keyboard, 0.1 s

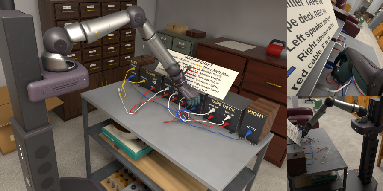R 315 628 1136, 20 96 19, 68 0 -73, 0, tips 17 37 106, 19 54 109, 7 44 72, -10 41 64, -21 40 58. Base. Camera 697, 3 46 89, 100 -6 0

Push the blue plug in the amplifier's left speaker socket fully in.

> r1 thumb 0 1 -1 index 1 -1 -1 ring 0 0 -1
